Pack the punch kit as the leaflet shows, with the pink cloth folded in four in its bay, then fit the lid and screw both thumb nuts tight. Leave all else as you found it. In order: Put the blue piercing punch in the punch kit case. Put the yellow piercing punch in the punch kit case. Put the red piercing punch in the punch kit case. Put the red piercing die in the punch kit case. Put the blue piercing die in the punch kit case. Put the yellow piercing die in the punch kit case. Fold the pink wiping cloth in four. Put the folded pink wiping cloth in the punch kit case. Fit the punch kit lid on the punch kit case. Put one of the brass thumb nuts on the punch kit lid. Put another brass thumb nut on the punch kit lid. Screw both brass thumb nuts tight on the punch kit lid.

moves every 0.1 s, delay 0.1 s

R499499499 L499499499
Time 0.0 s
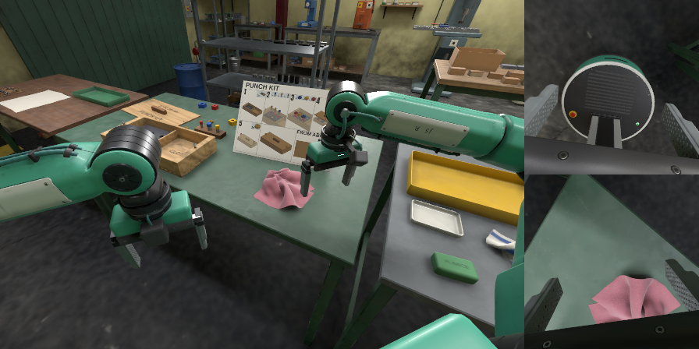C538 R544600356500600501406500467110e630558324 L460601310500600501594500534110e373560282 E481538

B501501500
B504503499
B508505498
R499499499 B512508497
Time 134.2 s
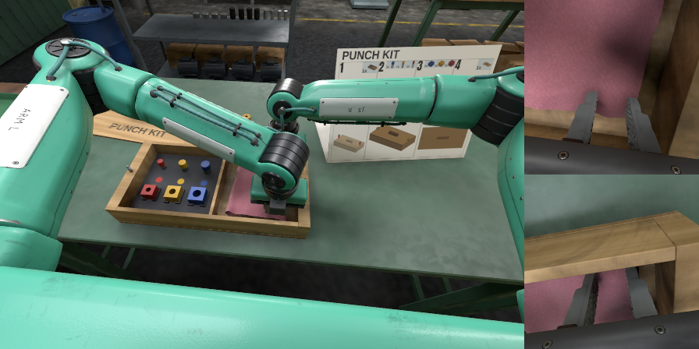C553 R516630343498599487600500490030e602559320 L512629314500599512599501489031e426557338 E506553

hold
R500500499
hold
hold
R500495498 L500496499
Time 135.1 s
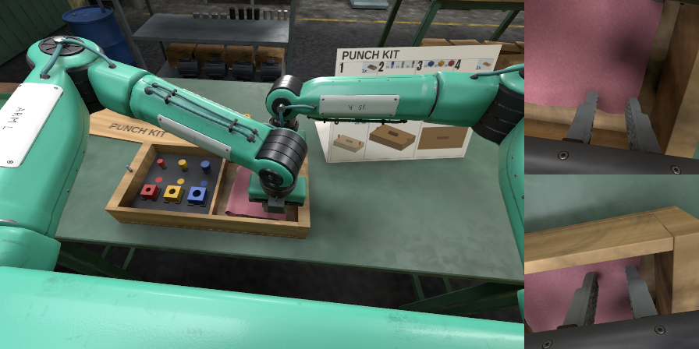C553 R515625342498599488600500490030e602557320 L511624314501599512600500490031e425555338 E506553

R489464507501500499500 L488465492e486477495
R488464510 L486464491
R488467510500500500500 L486467490
R491475508 L489475492
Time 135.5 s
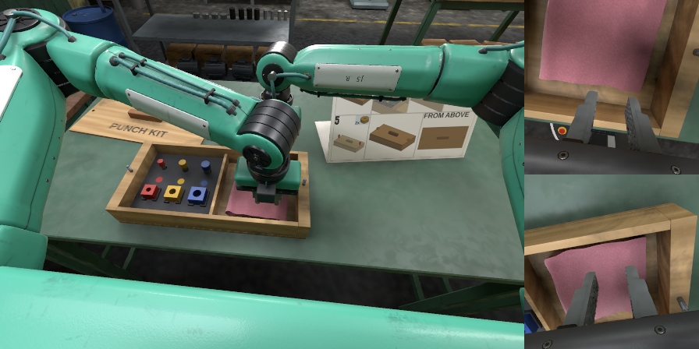C553 R509608346499599488600500490030e597548322 L505608311502599512600499490031e418543335 E506553

R495484505 L494484495
R498492502 L498493497
hold
L500499499
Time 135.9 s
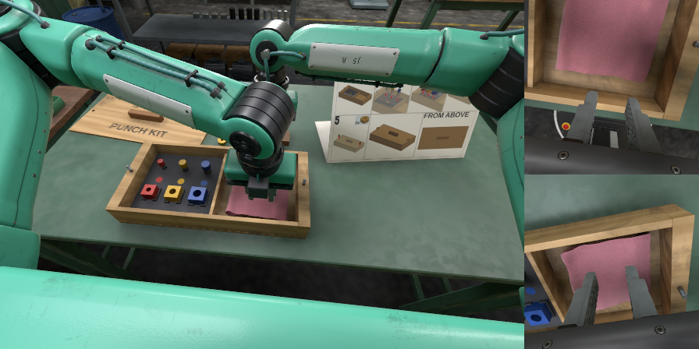C553 R508604348499599488600500490030e595546322 L503604309501599512600500490031e416541334 E506553

hold
R501499499 L499499500500500500503
R509498498 L493500506500503500500
R520496497501500500500 L485500514500507501504
R537494495502500500500 L474501525499513502500
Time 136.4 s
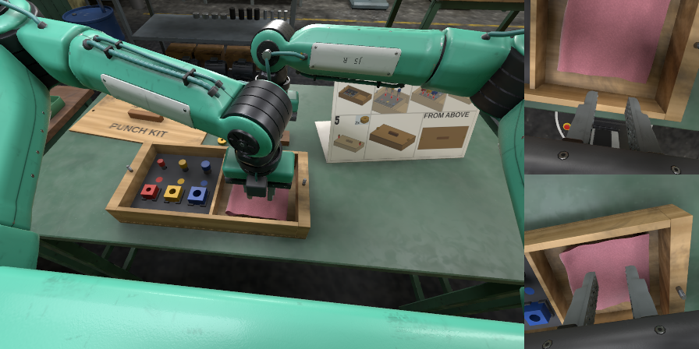C553 R511604348499599488600500490030e599545320 L501604312502599512599500487031e411542333 E506553

R551491493503500500500 L464501535499518502506
R560490492503500500500e552495473 L457501542499521502500
R563489492502500499500e551494469 L454502544499522503500
R563489492502500499500e549498466 L454502544499523503500
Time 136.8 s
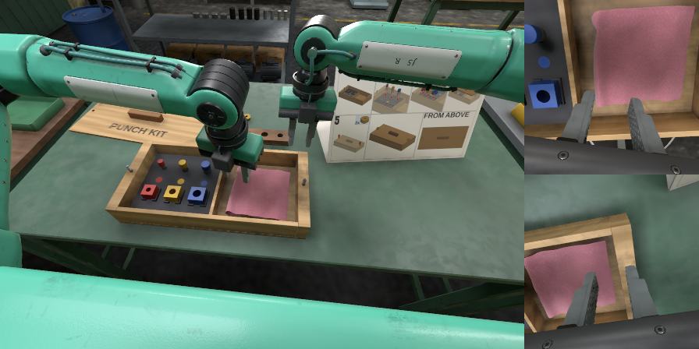C553 R530601345499600492599501490030e616544313 L487605325502599510593502464037e394546326 E506553

R564490491503500499500e549499461 L453502546498523502504
R564490491503500499500 L453502545498523502500
R564489492502500499500 L453501545499523502500e477506481
R562490493502500500500 L454501546500523502500e482503484
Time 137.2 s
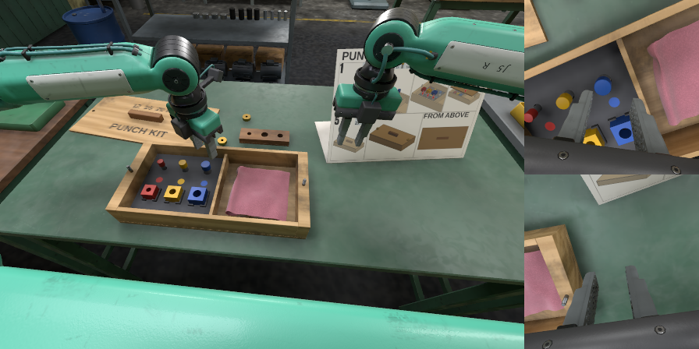C553 R558597342499600497599500490030e637543296 L466606346502600506575503434041e377550315 E506553

R556491493502500499500 L454501546500523502504e487503488
R542493494502500499500 L454501546499523502500e491504492
R526495496 L454501546499523502500e497503497
R512497498 L454502546499522502500e500503500
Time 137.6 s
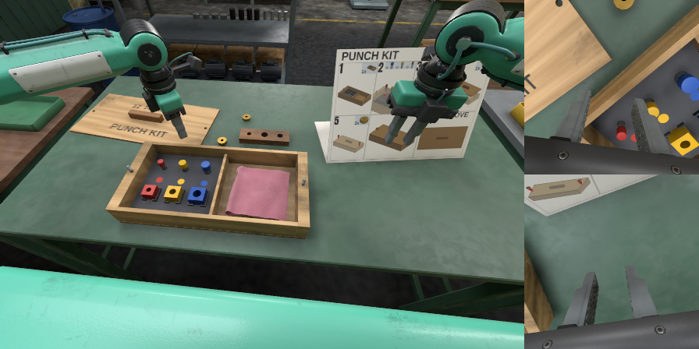C553 R582593339499600500599501490030e652546277 L443607369501600504544503410045e369553308 E506553

R504498499 L454502546499522501504
L454501546500523501500
L455501545500523501500
L456500545499523501500
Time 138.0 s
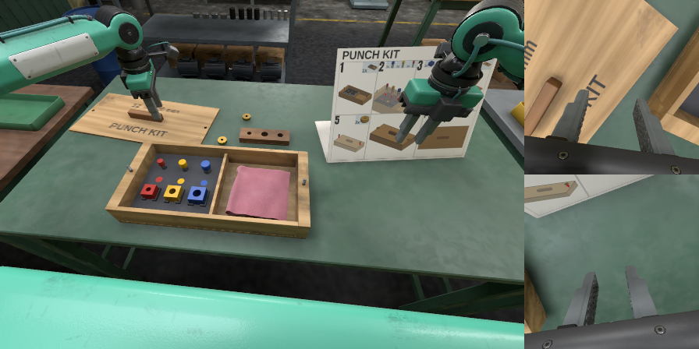C553 R585592339500600500600500490030e652545276 L422608389501600502512502401049e371554310 E506553

L458500544499522501500e521500519
L466501536500518501500e521498518
L476500526501513501503
L488499514501507501500
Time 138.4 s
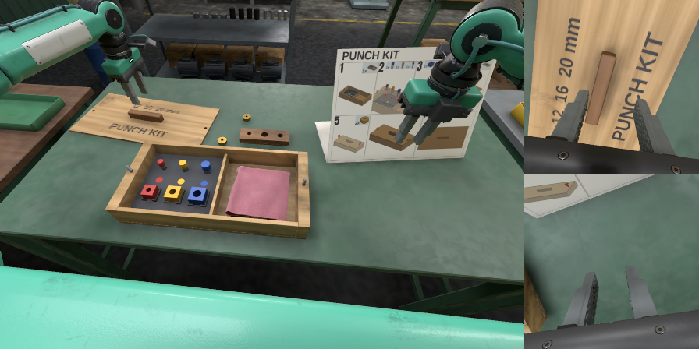C553 R585593339500600500600500490030e652545276 L405609405500600499482499402049e378554317 E506553

L497498505
L501498501501501500500
hold
L501499499500500500500
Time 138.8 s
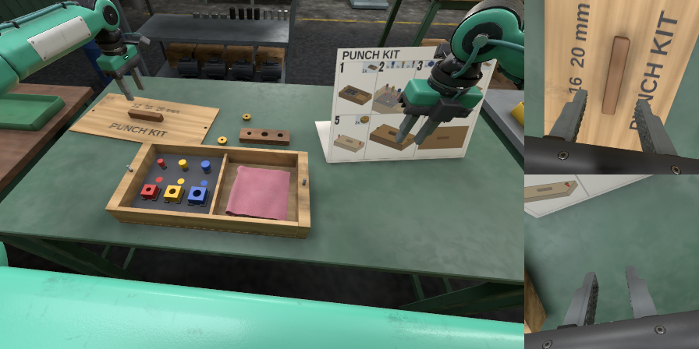C553 R585592339500600500600500490030e652545276 L403608408500600500478500403052e379554317 E506553

hold
hold
hold
L501507498
L501517497
